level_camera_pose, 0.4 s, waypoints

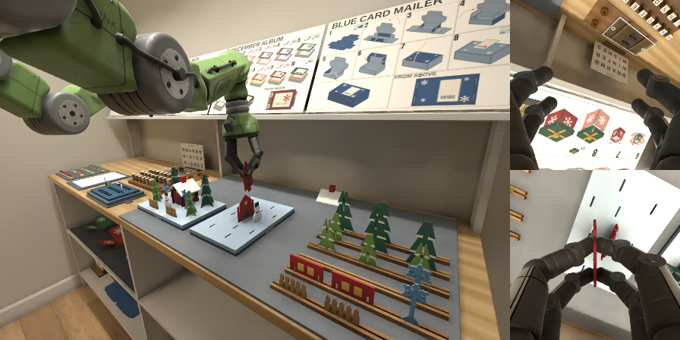R -30 171 604, 9 99 -8, -97 10 23, 0, tips 19 -5 145, 18 6 146, -18 6 146, -18 -6 146. L -359 3 950, 16 77 62, -99 12 11, 85, tips 18 50 147, 18 -51 146, -18 -51 146, -18 51 146. Base. Camera 348, -1 27 96, 100 5 0
R492543401509599492403510523000t500500500i500500500m500500500r500500500 L410501487516577562401512511085t500500500i500500500m500500500r500500500 B500500500

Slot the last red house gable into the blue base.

R479552415510599492414513549000t500530478i500457465m500458466r500542466 L410501488516577562401512511085t500499500
